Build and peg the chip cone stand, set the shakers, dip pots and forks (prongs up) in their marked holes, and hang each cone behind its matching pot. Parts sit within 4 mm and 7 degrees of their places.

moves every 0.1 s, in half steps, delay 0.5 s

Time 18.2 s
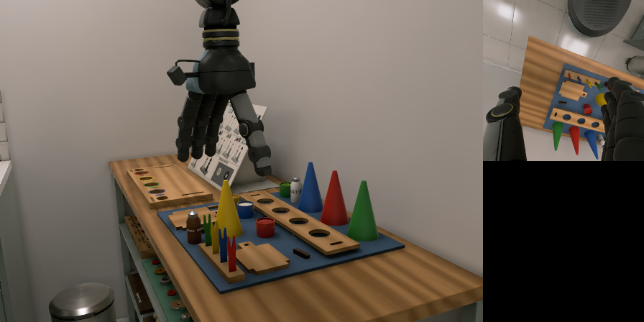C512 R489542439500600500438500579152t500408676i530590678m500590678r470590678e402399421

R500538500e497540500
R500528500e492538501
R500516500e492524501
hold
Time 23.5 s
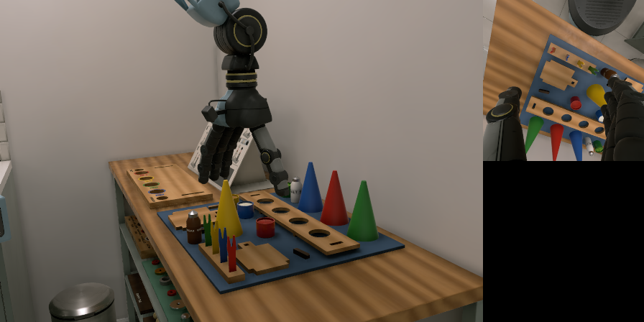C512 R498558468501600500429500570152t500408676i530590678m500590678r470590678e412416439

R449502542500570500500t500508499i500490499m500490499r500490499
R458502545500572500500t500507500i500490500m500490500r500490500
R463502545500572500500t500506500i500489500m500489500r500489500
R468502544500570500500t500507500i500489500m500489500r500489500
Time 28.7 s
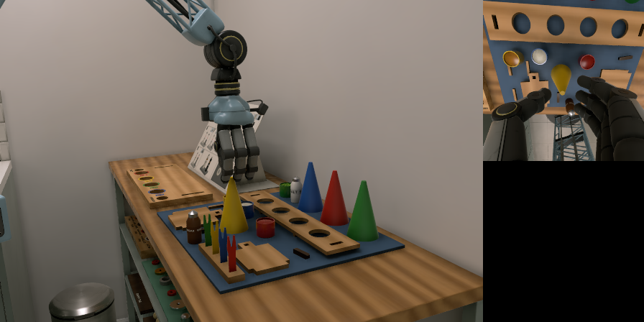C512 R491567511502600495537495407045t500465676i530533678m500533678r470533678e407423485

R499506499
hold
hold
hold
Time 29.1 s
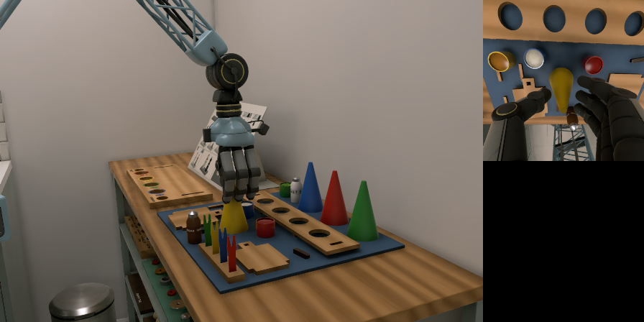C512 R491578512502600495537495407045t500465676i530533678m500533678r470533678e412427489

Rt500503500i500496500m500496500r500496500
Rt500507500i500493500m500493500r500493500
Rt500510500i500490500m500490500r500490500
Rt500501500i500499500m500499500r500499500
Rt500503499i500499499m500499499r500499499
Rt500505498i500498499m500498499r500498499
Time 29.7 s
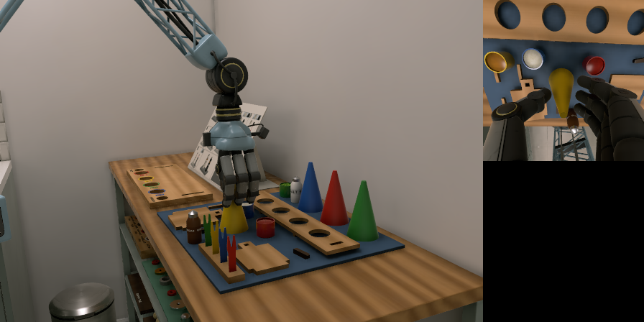C512 R491578511502600495537495407045t500465676i530533678m500533678r470533678e412428489

Rt500510498i500494499m500494499r500494499
Rt500509498
R500484500m500494499
R500460500i500497499m500491498r500497499
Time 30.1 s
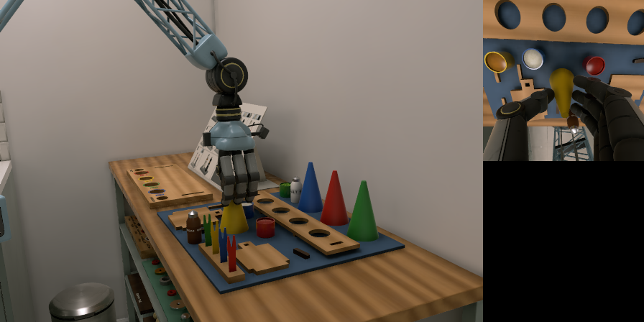C512 R491578511502600495537495407033t500471676i530527678m500527678r470527678e412428489

R493450476i500498500r500498500
R483456438m500490498
R493472402
R515488383t500506499i500499500r500499500
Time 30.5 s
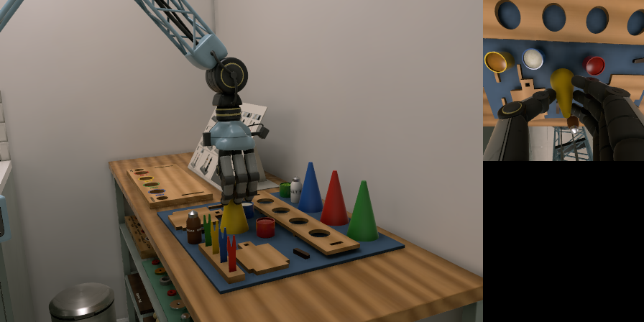C512 R491577511502600495537495407029t500475675i530521677m500528678r470521677e411427488

R539500378500502503500m500490497
R552502380t500507498
R561502383499500501500
R569502388499500501500
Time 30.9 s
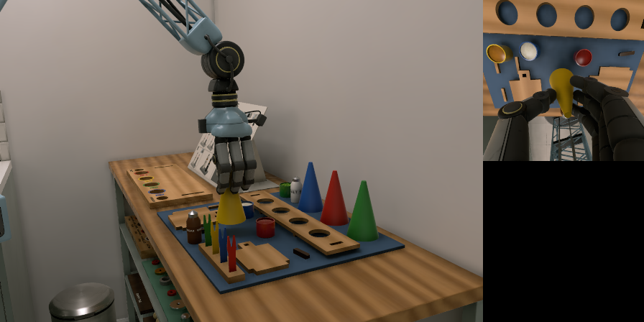C512 R489568500503600495537495407028t500476675i530520677m500527679r470520677e406421480

R576506392
R582506398t500507498i500499500m500489497r500499500e562530457
R588506404500500500500
R593506409
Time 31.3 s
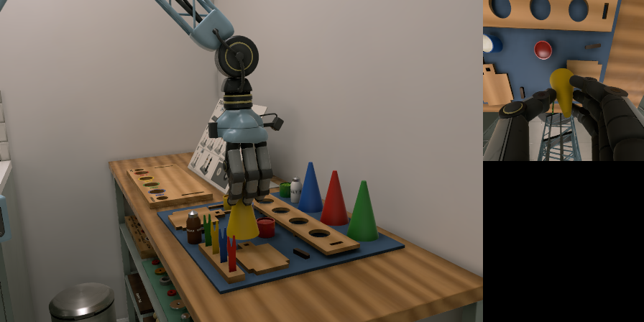C512 R500568474501600495536495407028t500476675i530519677m500527679r470519677e414421471

R589508428
R579510446
R562512469
R545516486
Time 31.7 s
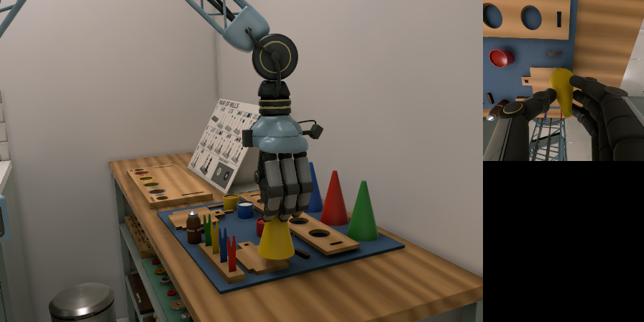C512 R515570454500600495536496407028t500476675i530519677m500527679r470519677e424426464

R527522496
R510530499
R503530500
R500524500500500500500
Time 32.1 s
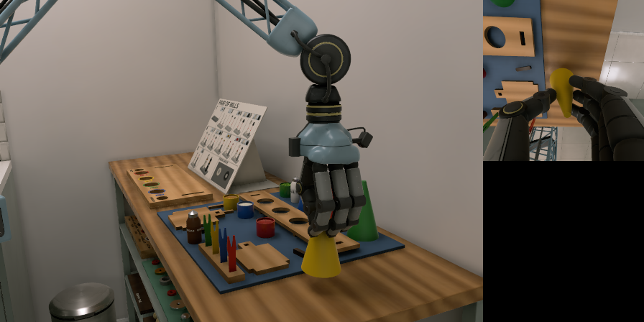C512 R534572439499600495536496407028t500476675i530518677m500527679r470518677e440438457

R499514501
hold
hold
hold
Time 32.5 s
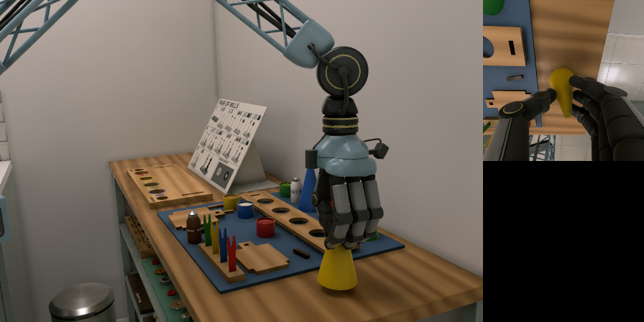C512 R538578438500600495536496407028t500476675i530518677m500527679r470518677e445442457

hold
Rt500503499m500495499
R500498500t500499500m500500501
Ri500501500m500501500r500501500
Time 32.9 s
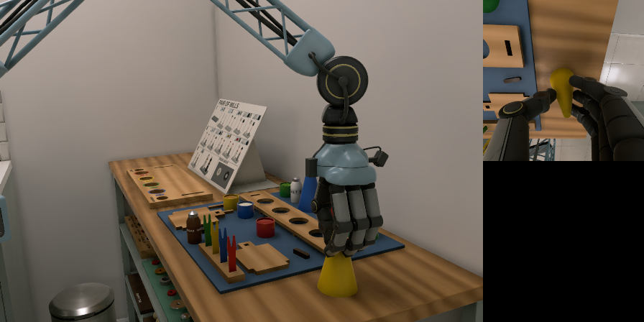C512 R538580438500600495536496407028t500476675i530518677m500527679r470518677e446443457

Rt500499500
Rt500499500i500502500m500501499r500502500
Rt500498500i500503500m500502500r500503500
R499498499t500495500i500507500m500505500r500507500
R499496499t500498500i500505501m500500499r500505501
R500476500t500496500i500507501m500502499r500507501
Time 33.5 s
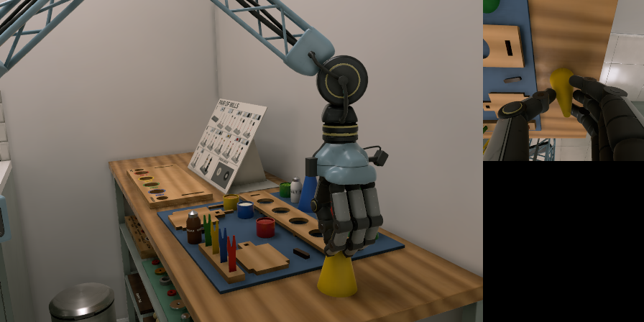C512 R538580438500600495536496407031t500474675i530518677m500528679r470518677e446443457

R500450500t500493500i500509501m500504499r500509501
R496418504t500490501i500511501m500508500r500511501
R490400513t500488500i500512500m500510500r500512500
R468410544503498500500t500488500i500512500m500511500r500512500
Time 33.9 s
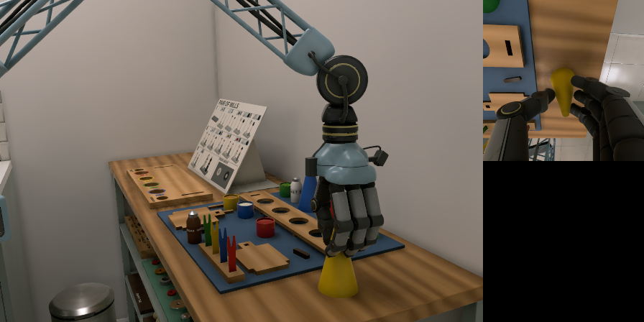C512 R538579438500600495536496407037t500471675i530524677m500531679r470524677e445443457

R441438576504498501500t500489500i500511500m500510500r500511500
R424464596504498501500t500493500i500507500m500506500r500507500
R421480602504498501500m500502500
R418490602506498503500
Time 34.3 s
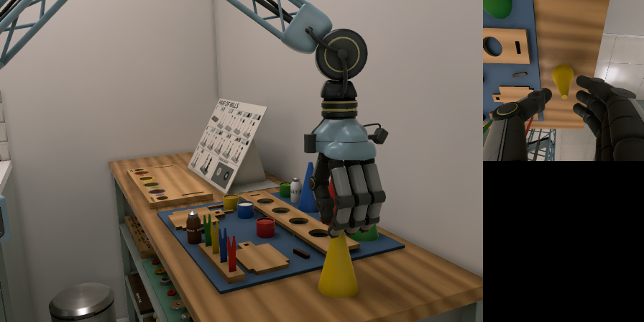C512 R537564439500600495536496407051t500463676i530535678m500537678r470535678e438436457

R418496602506498503500
R418498605506498503500
R418500605506498503500
R418502605507498504500
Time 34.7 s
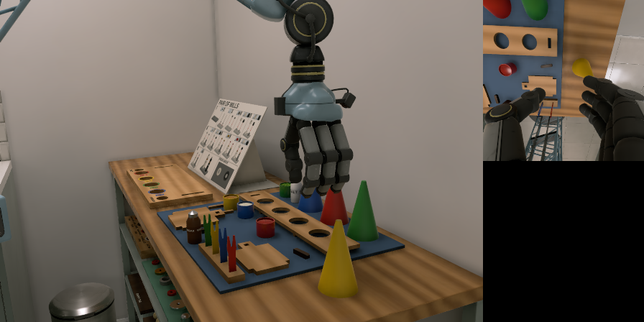C512 R522554458500600499537499407070t500453676i530545678m500546678r470545678e423425462

R420504603508498503500
R421508602507498501500
R418512602506498503500e466488511
R418520602506498503500
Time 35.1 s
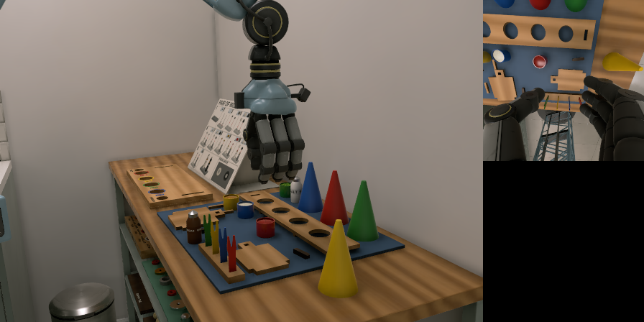C512 R505554481499600503539503408070t500453676i530545678m500546678r470545678e411419467

R422528598507498501500
R431548589507498501500
R444566574506498503500
R466574545
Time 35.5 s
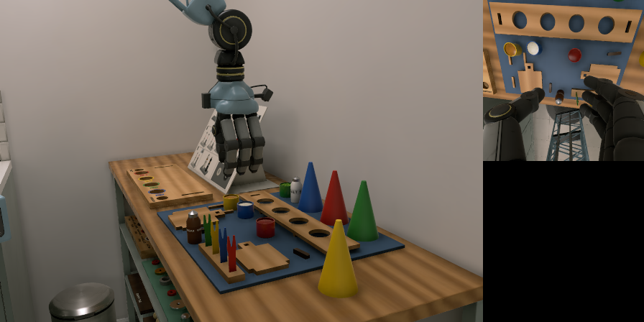C512 R487555503498600507540507409070t500453676i530545678m500546678r470545678e402415470

R484570518504500501500
R496554504
R500540500
R500522500
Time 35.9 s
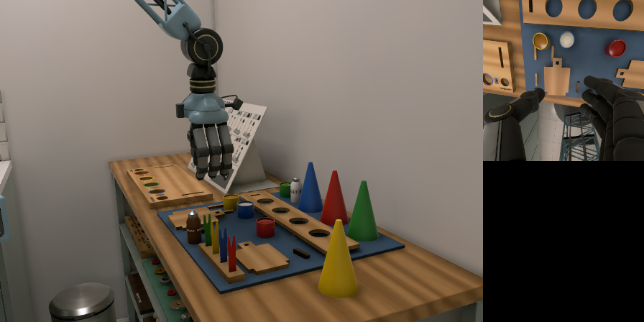C512 R472565522497599511541511410070t500452676i530545678m500546678r470545678e400417476

hold
hold
hold
R499536501
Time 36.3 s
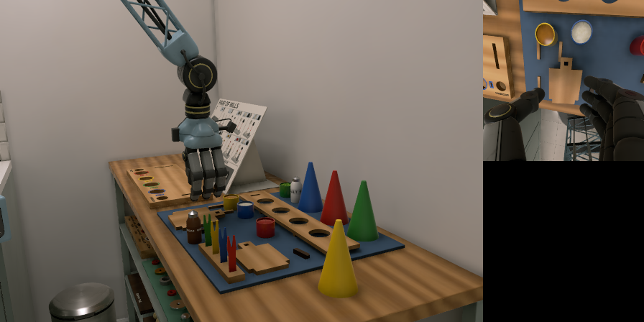C512 R470577525496599512541513410070t500452676i530545678m500546678r470545678e405420480

R497568503499504499500
R497564503
R499536501
R499522499501500499500
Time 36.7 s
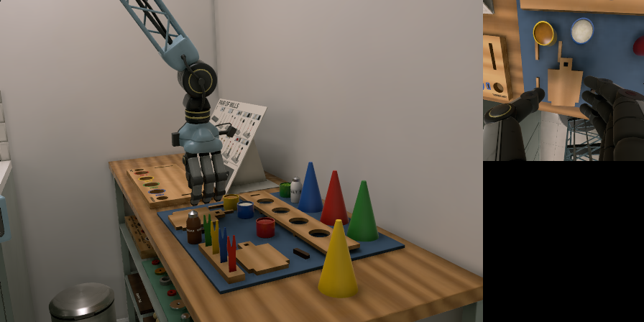C512 R470579525496599513541513410070t500452676i530545678m500546678r470545678e407421481

R500520500
R500512500
R500504500
hold
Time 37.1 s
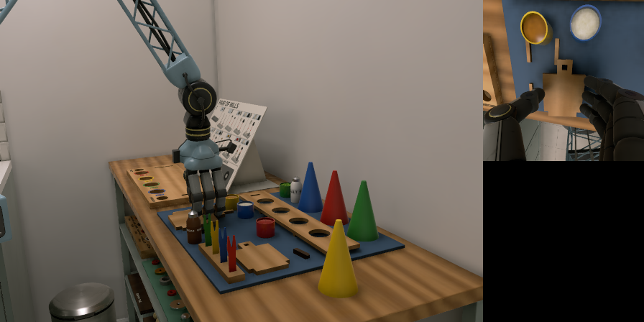C512 R469590525497599512540512409070t500452676i530545678m500546678r470545678e413427486

hold
Rt500502500i500498500m500498500r500499500
Rt500505500i500495500m500495500r500495500
hold
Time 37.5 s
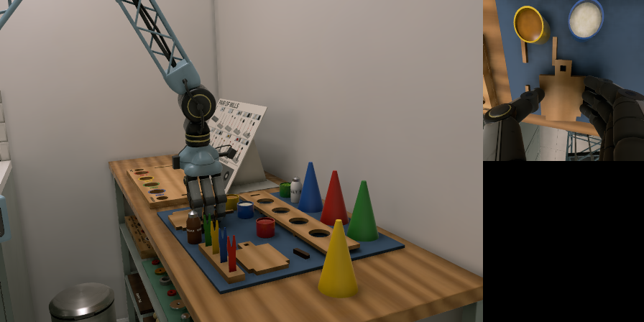C512 R470593525497599512540512409071t500452676i530545678m500546678r470545678e414428486

Rt500505500i500495500m500495500
Rt500505500i500495500m500495500r500495500
Rt500505500i500495500m500495500
Rt500501500i500495500m500495500r500495500
Rt500500499i500499500m500495500
Rt500504499i500498499m500498499r500499500
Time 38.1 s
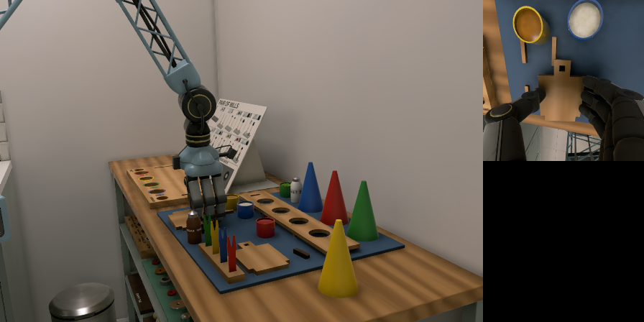C512 R470593525497599512540512409064t500455676i530541678m500542678r470543678e414428486

Rt500514498i500494499m500494499r500495500
Rt500522496i500490498m500490498r500491499
Rt500525495i500487498m500488498r500489499
Rr500488498
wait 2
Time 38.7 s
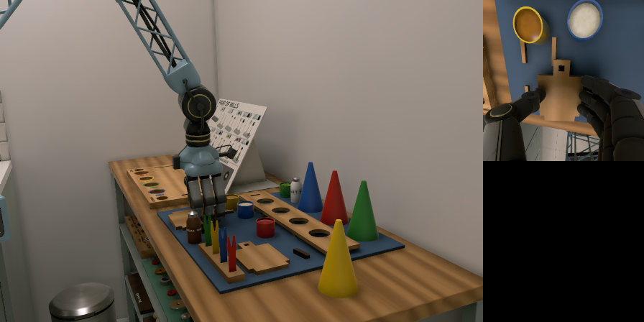C512 R470592525497599512540512409062t500455676i530540678m500540678r470540678e414428487

R497478500503498500500
R497450500506494497500
R492422497516486493500
R483412497527478490500e452444421
R476424510531474489500e455454429
R469446528530474490500
R468460535528474491500
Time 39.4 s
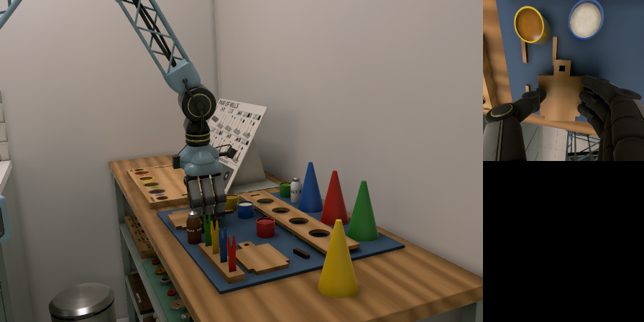C512 R469590525497599513541513410062t500456676i530540678m500540678r470541678e411425484

R470470538528472491500
R472478545528472491500
R473486550530472493500
R475488551530470493500
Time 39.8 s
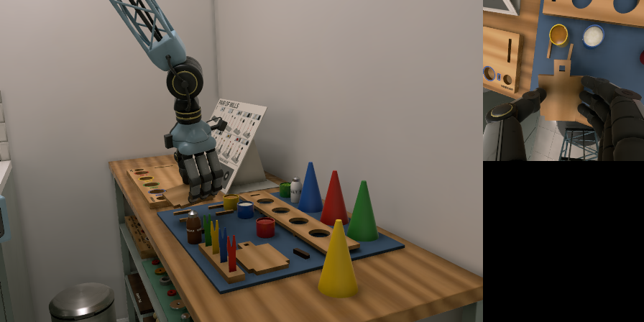C512 R465573527502595531556524421062t500456676i530540678m500540678r470541678e403415468

R476490552531466491500
R475492559534464491500
R475492565537462489500
R473494569538460487500
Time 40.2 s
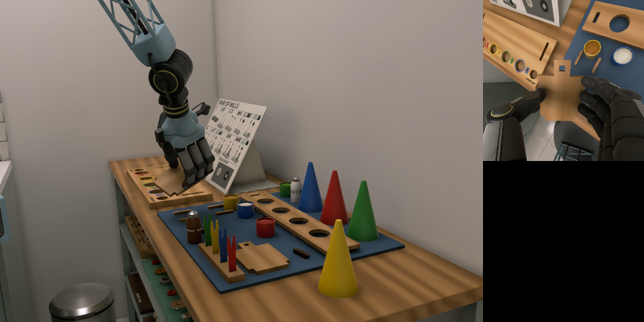C512 R459567537500587549573534440062t500456676i530540678m500540678r470541678e406414458

R473496575538460484500
R473496581540462483500
R473496581542464483500
R475498582542470483500
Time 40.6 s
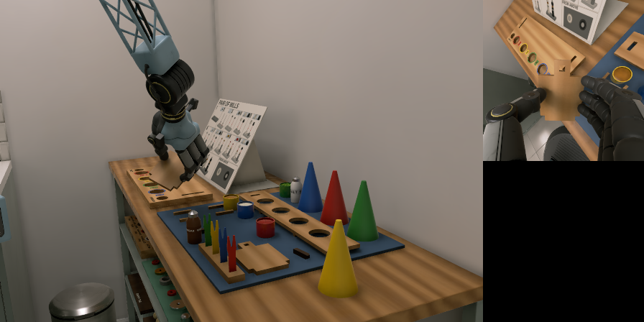C512 R453565549490575565587538469062t500456676i530540678m500540678r470541678e418420452

R477502582540476483500
R476502581540482486500
R476500581540486489500
R478502582538492493500
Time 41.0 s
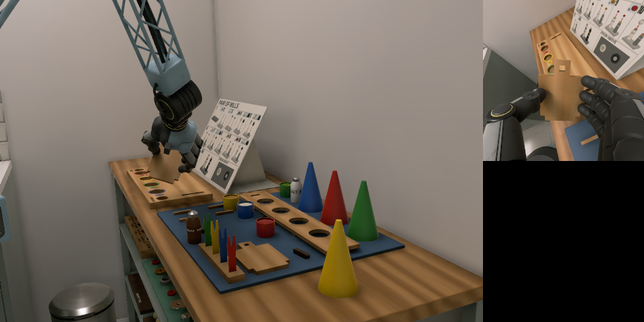C512 R446564566477557579595530506062t500456676i530540678m500540678r470541678e435432451

R477504585537496497500
R476504589535498499500
R476506595534498503500
R476506600531500506500
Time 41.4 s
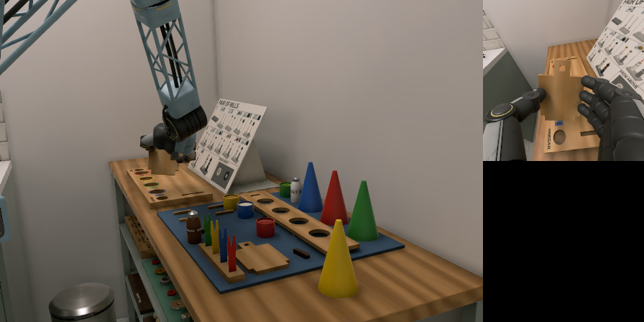C512 R441564584468537587595514529062t500456676i530540678m500540678r470541678e451449454

R475508610523502506500
R473506620516502504500
R472506627
R476508632
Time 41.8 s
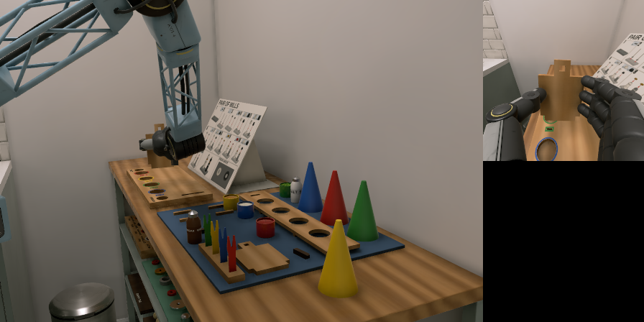C512 R435564603465515592593502535062t500456676i530540678m500540678r470541678e463470463

R479510632
R483516627
R490522609
R497526585
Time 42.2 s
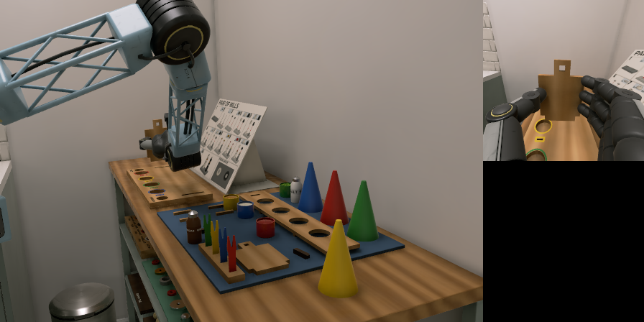C512 R430565627464500593593499536062t500456676i530540678m500540678r470541678e465487480

R503530554499502501500
R503532528
R501522510
R500508503
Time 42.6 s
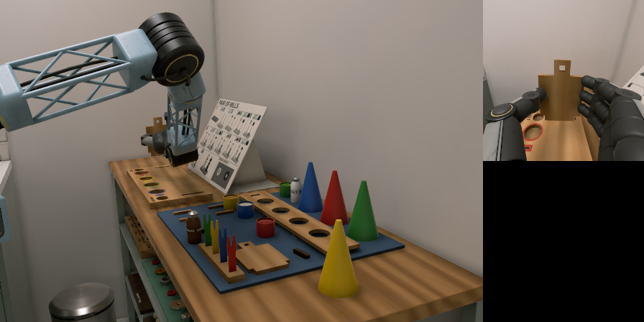C512 R427566652464499593593499536062t500456676i530540678m500540678r470541678e461495496

hold
hold
R499512501
R497522503
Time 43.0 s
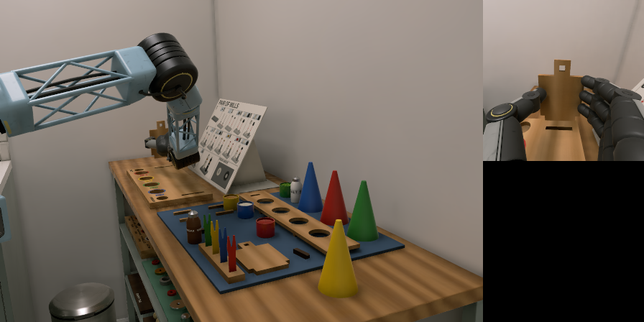C512 R427573665464499593593500536062t500456676i530540678m500540678r470541678e456504507

R494528506
R493524504
R496520501
R500516500
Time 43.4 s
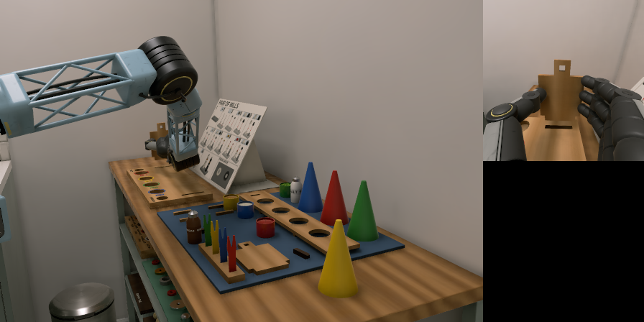C512 R427573665465500594594500535062t500456676i530540678m500540678r470541678e456505507

R501514499
R501514499
hold
R500504500
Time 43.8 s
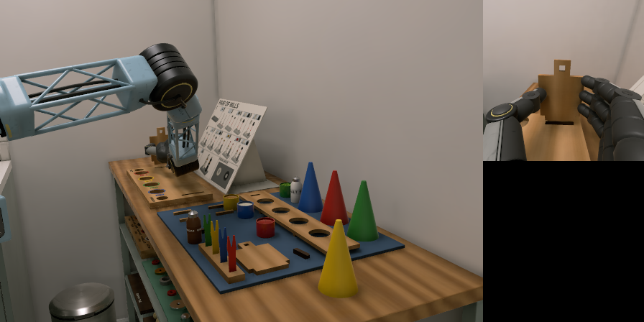C512 R425579666464499593593500536062t500456676i530540678m500540678r470541678e456509509

hold
hold
hold
hold
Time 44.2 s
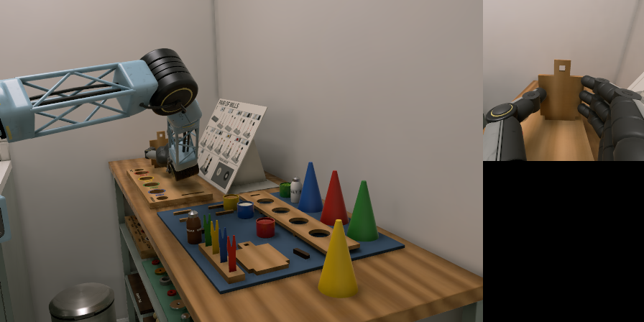C512 R426582666465499594594500535062t500456676i530540678m500540678r470541678e456511509

R501498499
hold
hold
R501500499
hold
hold
R500508500
R500516500
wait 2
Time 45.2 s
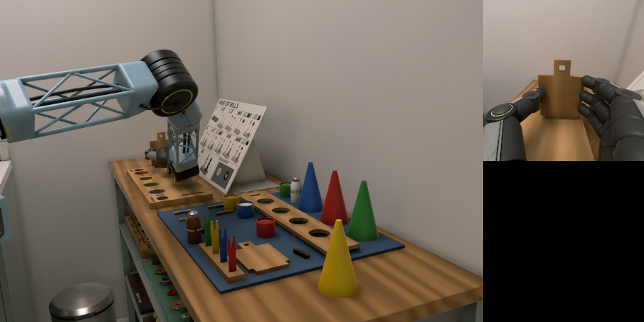C512 R426582666465499593593500535062t500456676i530540678m500540678r470541678e456512509

hold
R500500497t500522495i500489498m500489498r500490498
R501500496t500511498i500496499m500496499r500497499
Rt500499500i500505500m500505500r500505500
Rt500494500i500508500m500507500r500507500
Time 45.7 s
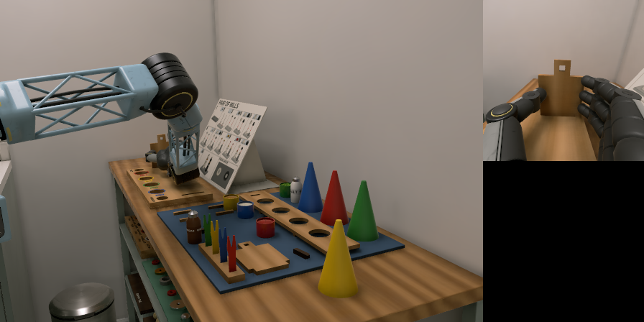C512 R426584666465499593593500535062t500456676i530540678m500540678r470541678e456513510

Rt500493500i500508500m500508500r500508500
Rm500505500r500504500
Rt500497500i500502500m500502500
hold
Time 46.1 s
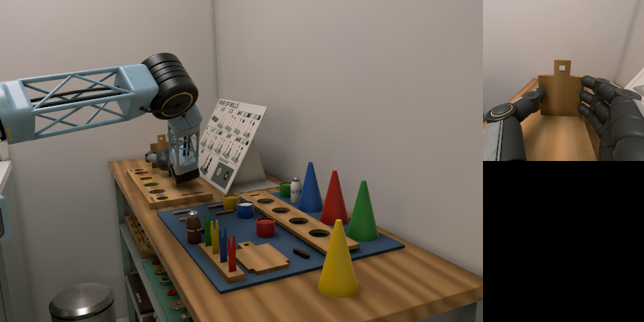C512 R426584666465499594594500535062t500456676i530541678m500541678r470541678e456513509

hold
hold
hold
R511492480
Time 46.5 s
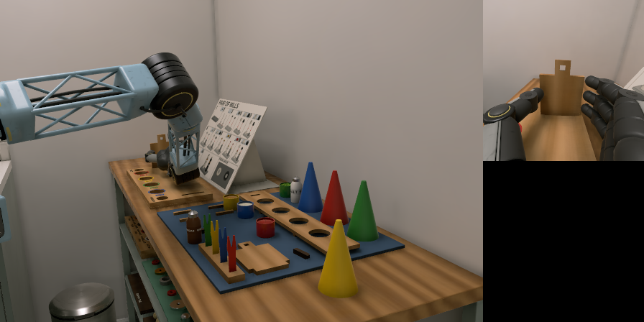C512 R426584665465500594594500535075t500450676i530548678m500548678r470548678e456513509

R525486460497498500500
R549476436493498499500
R565472421489500494500
R569474402483500492500
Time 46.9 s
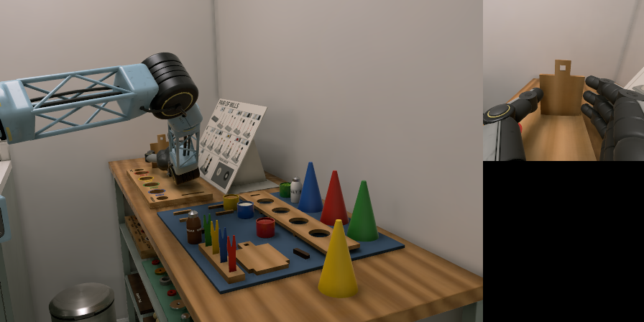C512 R426584665465500594594500535075t500450676i530548678m500548678r470548678e456513509

R565480390479498493500
R561486385477498492500e498394431
R558490383476498490500
R554490384473498490500
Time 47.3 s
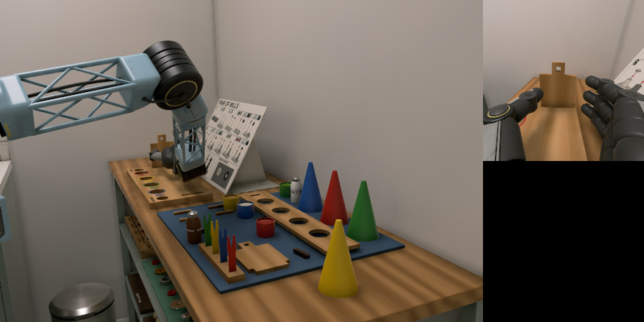C512 R436580653465505594594500535075t500450676i530549678m500548678r470548678e461503499

R552490383470498490500
R551492384469500489500
R551494384469500489500
R548494384469498489500
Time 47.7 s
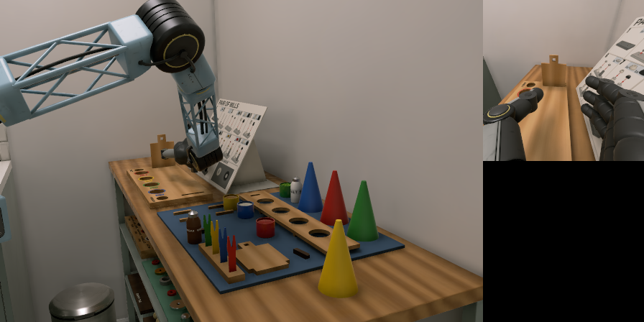C512 R449577628466522592594500535075t500450676i530549678m500548678r470548678e462481483

R548496384467498487500e438412489
R545496384465498487500
R544496385465498487500
R545498384465500487500
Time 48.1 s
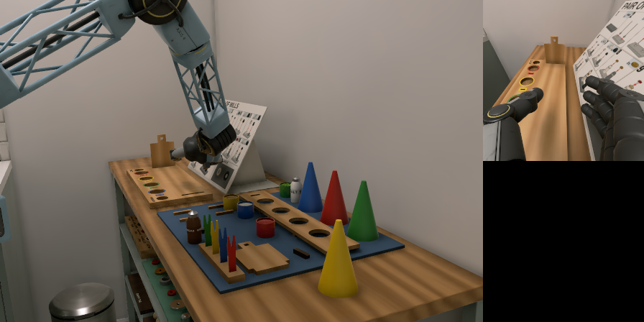C512 R461576603469543585594500534075t500450676i530549678m500548678r470548678e454460472

R545498384466500489500
R544498385466500489500
R544500385465500487500
R542500384465498487500
